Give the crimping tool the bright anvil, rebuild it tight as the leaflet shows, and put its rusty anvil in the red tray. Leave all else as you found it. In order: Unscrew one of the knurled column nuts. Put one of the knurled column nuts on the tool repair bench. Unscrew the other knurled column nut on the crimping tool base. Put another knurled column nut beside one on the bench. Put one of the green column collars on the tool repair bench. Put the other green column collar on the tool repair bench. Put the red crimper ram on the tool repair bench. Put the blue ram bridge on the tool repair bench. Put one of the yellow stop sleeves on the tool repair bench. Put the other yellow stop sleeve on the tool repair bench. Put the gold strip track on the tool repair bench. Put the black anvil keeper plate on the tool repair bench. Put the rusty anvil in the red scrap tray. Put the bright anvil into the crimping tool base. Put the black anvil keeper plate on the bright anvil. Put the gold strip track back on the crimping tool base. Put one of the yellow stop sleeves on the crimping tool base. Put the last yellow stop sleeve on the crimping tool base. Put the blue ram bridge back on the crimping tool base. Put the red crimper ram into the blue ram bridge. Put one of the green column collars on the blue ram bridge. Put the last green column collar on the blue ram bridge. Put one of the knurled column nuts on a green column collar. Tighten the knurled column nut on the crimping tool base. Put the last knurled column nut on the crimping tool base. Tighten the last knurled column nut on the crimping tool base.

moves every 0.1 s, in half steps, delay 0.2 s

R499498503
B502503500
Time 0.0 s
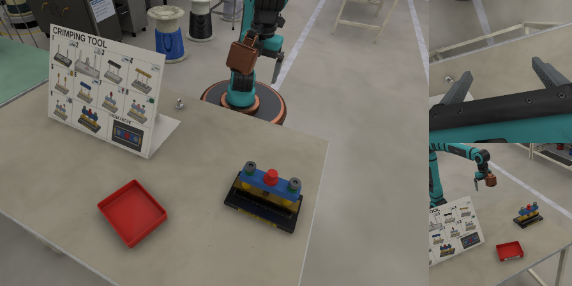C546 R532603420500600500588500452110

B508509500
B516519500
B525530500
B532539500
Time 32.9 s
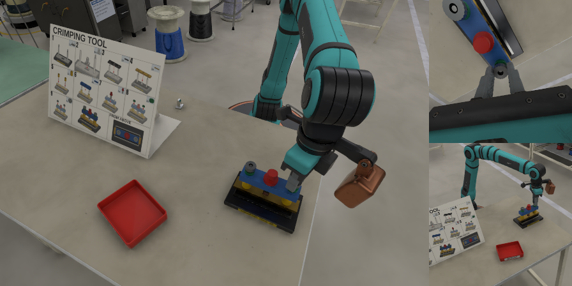C546 R545614328500600500563500577025

R501496502500366500500
R500496502500372500500
R500496502500410500500
R499496502500452500500
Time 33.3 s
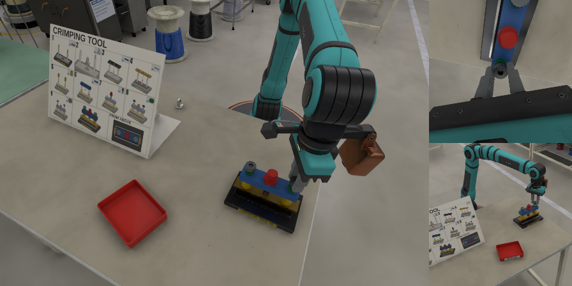C546 R546613327500600500489500599025

hold
hold
hold
R501498503500456500500
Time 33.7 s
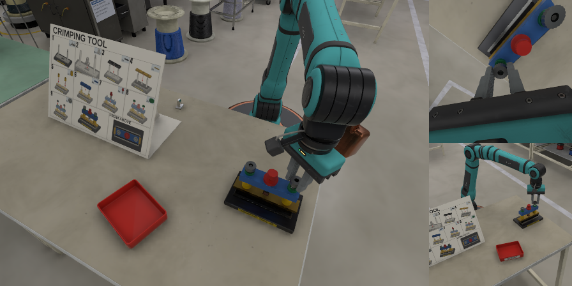C546 R546613327500600500451500587025

R501498503500420500500
R501498503500420500500
R500496503500454500500
R500496503
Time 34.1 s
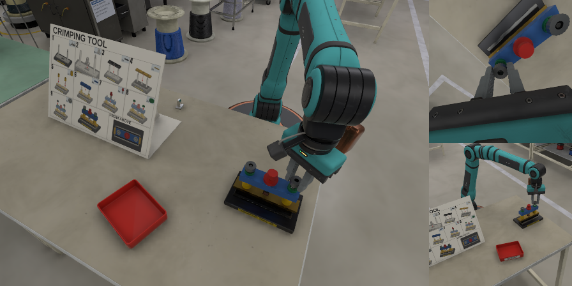C546 R546613327500600500435500576025

hold
hold
R500482503
R499466506499506498500
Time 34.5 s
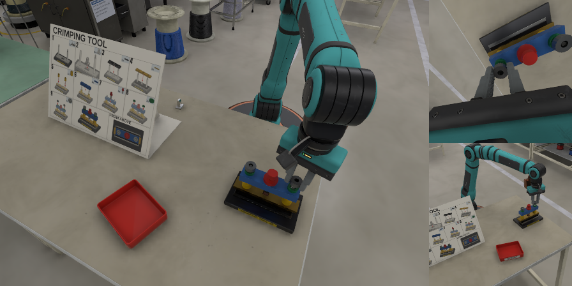C546 R546613327500600500421500561025

R503458513499532498500
R506462523500562500500
R509474535500588500500
R512484542500598500500
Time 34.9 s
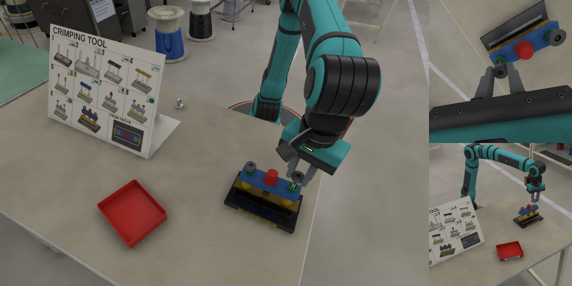C546 R546609328501600500427501568025

R512490548500602500500
R513496549500604500500
R513500549501604498500
R514504549500604498500
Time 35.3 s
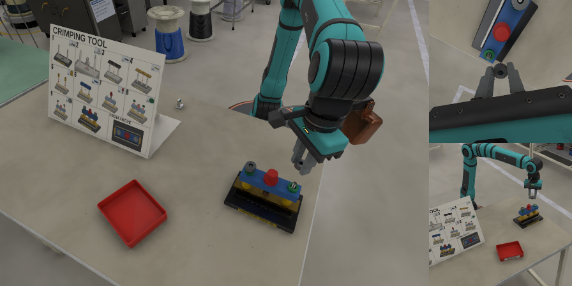C546 R548606335500600500476500597025

R514506548500604498500
R513508547500604500500
R512512546500604500500
R513516545500604500500
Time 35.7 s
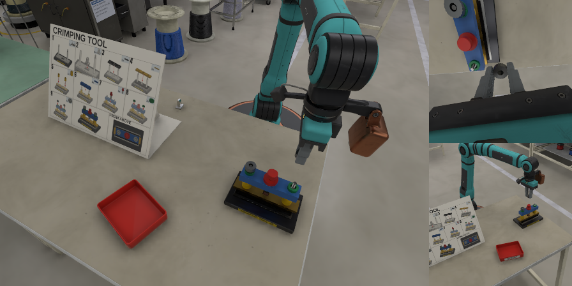C546 R550607343501600500537500593025

R512518545500604500500
R513520543500604500500
R511522541500604500500
R513524539500604500500
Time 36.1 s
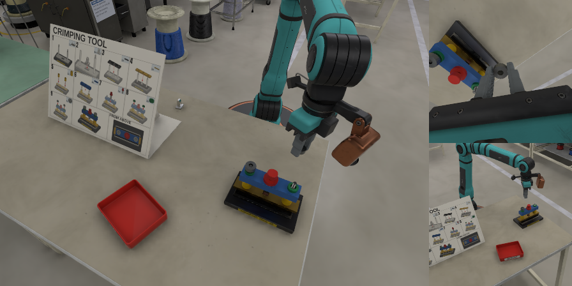C546 R553611350501600500584500554025

R510528538500604500500
R511530537500604500500
R509534534500604500500
R510534531500604500500
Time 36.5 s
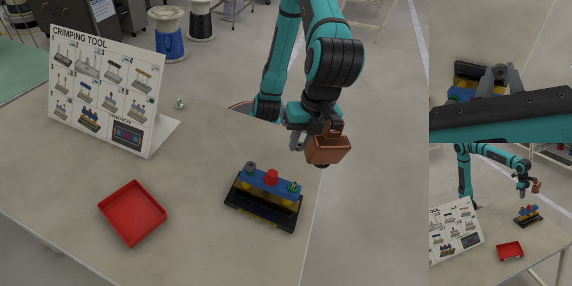C546 R555615356501600500600499496025

R508538527500604500500
R506538523500604500500
R505540523500604500500
R505540520500606500500
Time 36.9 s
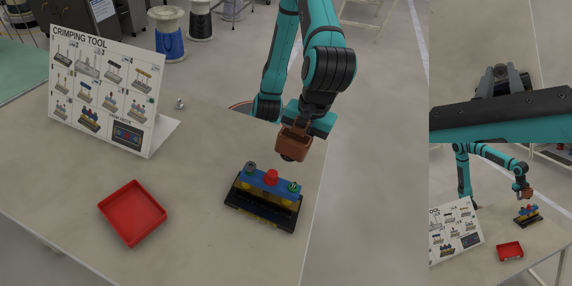C546 R556622361500600500579499439025

R505542517501606498500
R504544514501604498500
R503544510501602498500
R502544509500598500500
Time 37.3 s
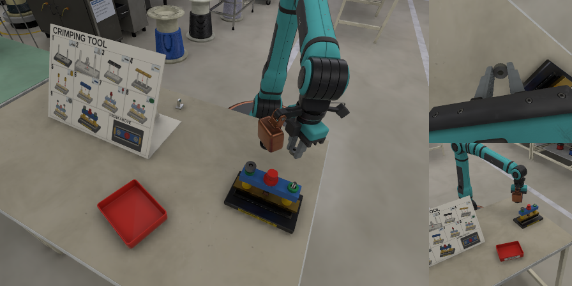C546 R557629364501600499528499404025

R502538506500590500500
R500534504502574500500
R500530502500548500500
R499530503500524500500
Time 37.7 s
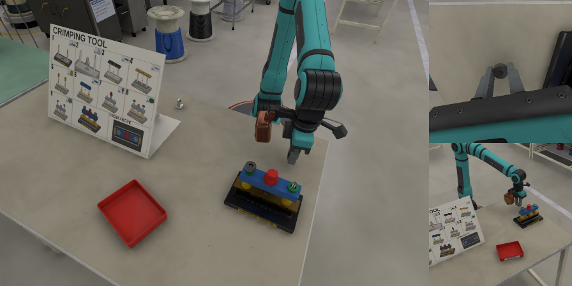C546 R558637365501600499472499404025

R500520504
hold
R501500502
hold
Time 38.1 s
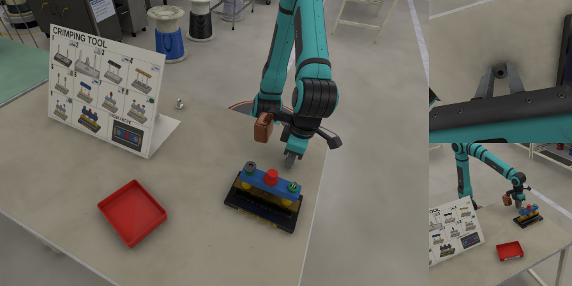C546 R557642365501600499457500410025

hold
R499498503
hold
hold
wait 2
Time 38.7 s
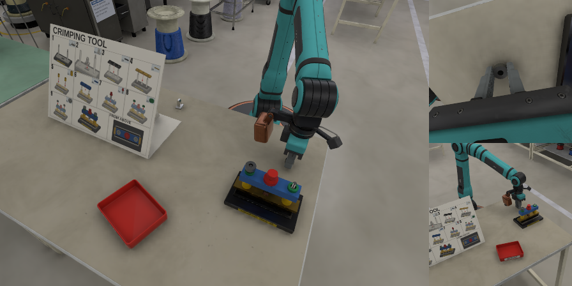C546 R557642365501600499457500410025

hold
hold
hold
R501498502500500500512
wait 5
R498476501
R495450498
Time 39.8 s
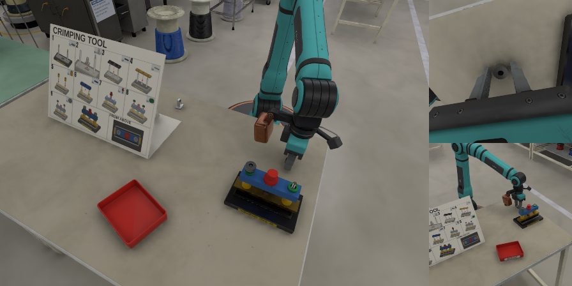C546 R558642365501600499457500410037

R487416491
R475396485500504500500
R460388472500524500500
R446392462500548500500
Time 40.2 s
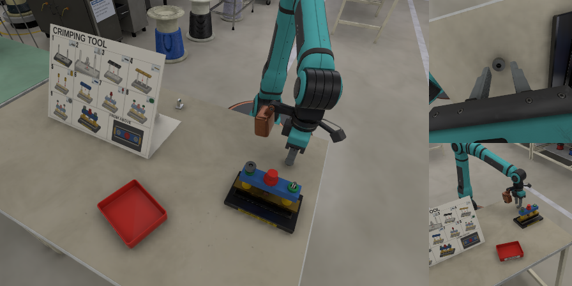C546 R556633364501600499457500410037

R432404452502574499500
R420416443502588499500
R412430437502594499500
R406444434500596500500
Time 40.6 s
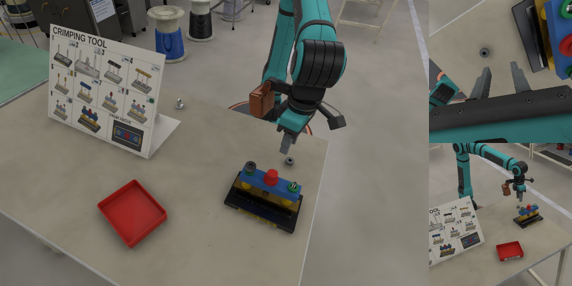C546 R547615358501600499433500426037

R402460431500594500500
R405476431500590500500
R421496443500576500500
R444510459500558500500
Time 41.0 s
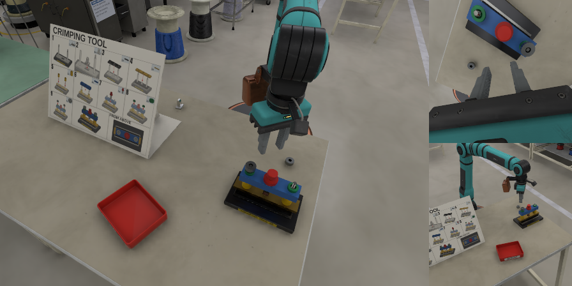C546 R532606346501600499404501472037

R468512479500534502500
hold
hold
R500498504500500500500
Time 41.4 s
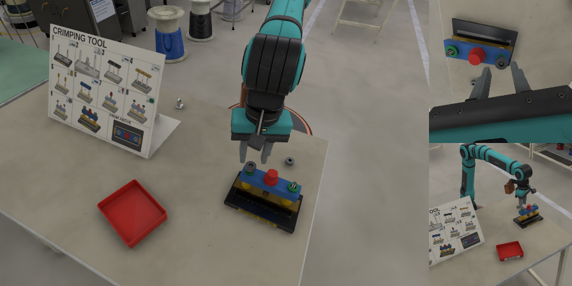C546 R522608339501600500400501504037

hold
R500502502
R500516502
R500532502
R500540502
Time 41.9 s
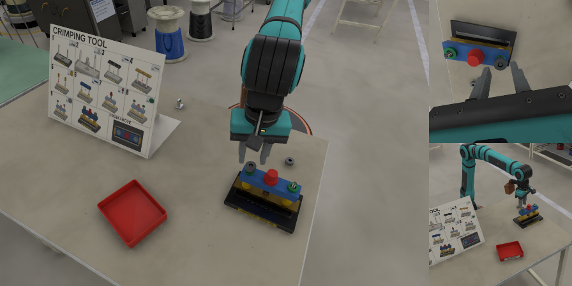C546 R522608339500600500400500505037

R500534502
R500520502
hold
hold
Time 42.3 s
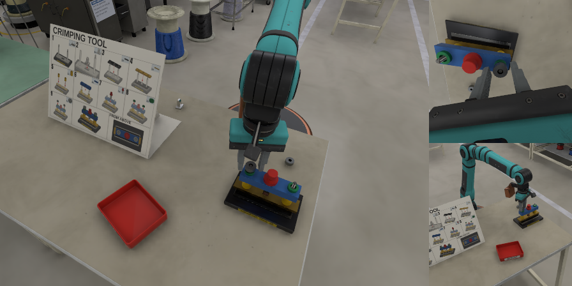C546 R522614339500600500400500505037

hold
R500498502500500500464
hold
hold
hold
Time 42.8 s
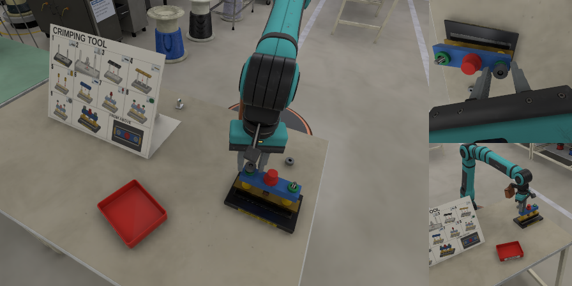C546 R522615339500600500400500505028

R500498502500494500500
R500498502500454500500
R500498502500410500500
R500498502500372500500
R500498502498360500500
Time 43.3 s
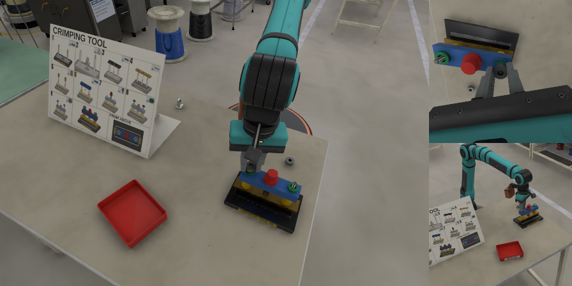C546 R522615339500600500400500500023

R501498503498358499500
R501498503497360501500
R501498501499360501500
R501498502498360501500
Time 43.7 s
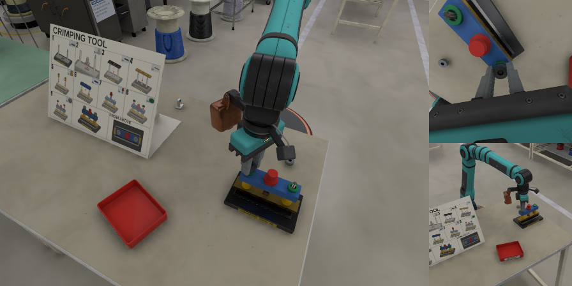C546 R522615339500600500429500430023

R501498502498360501500
R500498502498360500500
R500498502498360500500
R500498502498360500500
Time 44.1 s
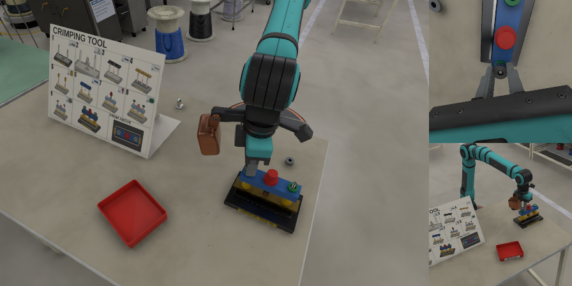C546 R522615339500600500504500400023

R501498503498360499500
R500498503498360499500
R501498502499360498500
R501498502499360498500
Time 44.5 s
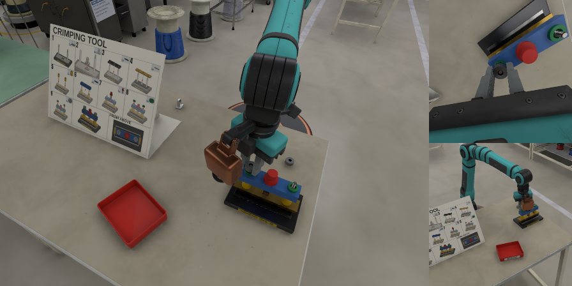C546 R522615339500600500576500435023

R501498502498360499500
R500498502498360498500
R500498502498360500500
R501498503500360500500
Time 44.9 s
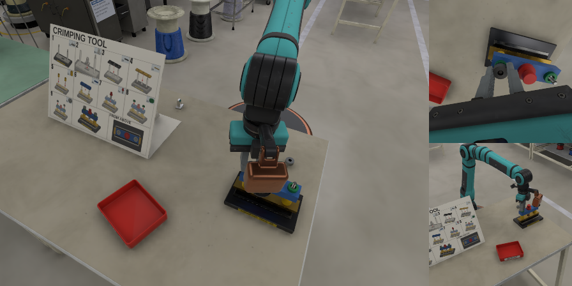C546 R522615339500600500599500512023

R501498503500360500500
R501498501500360500500
R501498502500360500500
R501498502500358500500
